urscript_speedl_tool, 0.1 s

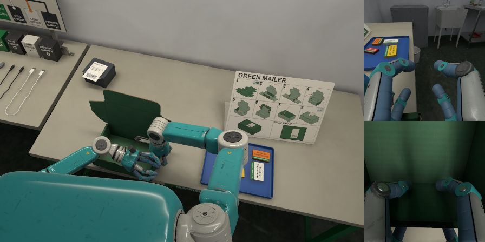R -28 1093 570, 0 100 -1, 86 0 52, 49, tips 0 -32 123, 31 0 123, 0 31 123, -31 0 123. L -39 995 463, 92 23 -31, -7 -69 -72, 56, tips 0 28 123, 28 0 123, 0 -41 125, -28 0 123. Base. Camera 1983, 5 82 57, 100 -6 0

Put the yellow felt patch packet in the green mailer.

speedl(in_tool([0.000, 0.000, 0.000, 0.00, 0.00, 0.00]), a=5) # right
rq_move(156) # right
set_thumb([0.000, 0.000, 0.000]) # right
set_index([0.000, 0.000, 0.000]) # right
set_middle([0.000, 0.000, 0.000]) # right
set_ring([0.000, 0.000, 0.000]) # right
speedl(in_tool([0.000, 0.000, 0.000, 0.00, 0.00, 0.00]), a=5) # left
rq_move(167) # left
set_thumb([0.000, 0.000, 0.000]) # left
set_index([0.000, 0.000, 0.000]) # left
set_middle([0.000, 0.014, -0.001]) # left
set_ring([0.000, 0.000, 0.000]) # left
set_base([0.000, 0.000, 0.00])
